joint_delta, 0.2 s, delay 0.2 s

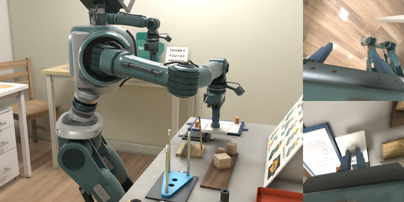R joints 81 47 -86 108 -97 89 85, 440 -192 61, 0 0 -100, -42 -91 0, 15. L joints 37 117 -31 132 112 -83 25, 263 403 184, 0 0 -100, 0 -100 0, 110. Torso joints 384. Base. Camera 102 -1405 473, 8 96 -25, 100 -8 0

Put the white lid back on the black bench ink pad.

R480528483630478491604486 L500500501500500500500500 B500500500
